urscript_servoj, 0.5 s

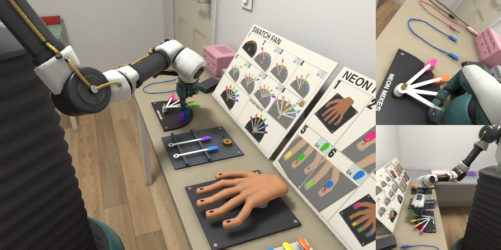R joints 8 25 88 51 -65 -43, 473 -311 818, 5 4 -100, 79 61 7, 0, tips 15 37 124, 16 55 126, 6 44 64, -10 41 58, -22 41 52. Torso joints 430. Base. Camera -253 -819 1299, 70 47 -54, 56 -83 0
servoj([0.1472, 0.4294, 1.5314, 0.8921, -1.1313, -0.7511])
rq_move(255)
set_thumb([0.015, 0.037, 0.124])
set_index([0.016, 0.055, 0.126])
set_middle([0.006, 0.044, 0.064])
set_ring([-0.010, 0.041, 0.058])
set_little([-0.022, 0.041, 0.052])
set_torso([0.430])
set_base([0.000, 0.000, 0.0000])

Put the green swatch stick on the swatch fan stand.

servoj([0.1458, 0.4264, 1.5257, 0.8910, -1.1259, -0.7569])
set_thumb([0.016, 0.046, 0.121])
set_index([0.017, 0.047, 0.123])
set_ring([-0.010, 0.041, 0.059])
set_little([-0.021, 0.041, 0.053])
set_base([0.000, 0.000, -0.0002])
